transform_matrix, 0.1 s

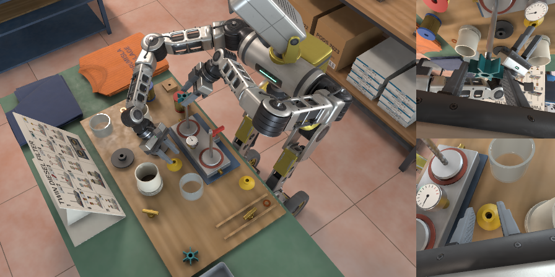R 468 -107 73, -24 62 -75, 93 37 0, 37. L 336 -172 247, 51 -40 -76, 62 78 0, 55. Base. Camera 849 550 1262, -37 -43 -82, -74 67 -2
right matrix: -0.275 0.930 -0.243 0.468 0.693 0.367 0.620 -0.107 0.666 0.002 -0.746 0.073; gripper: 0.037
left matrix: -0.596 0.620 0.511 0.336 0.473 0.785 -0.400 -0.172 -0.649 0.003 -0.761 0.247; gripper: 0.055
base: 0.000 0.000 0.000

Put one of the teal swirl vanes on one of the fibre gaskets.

left matrix: -0.595 0.620 0.511 0.336 0.473 0.784 -0.401 -0.172 -0.650 0.004 -0.760 0.233; gripper: 0.049
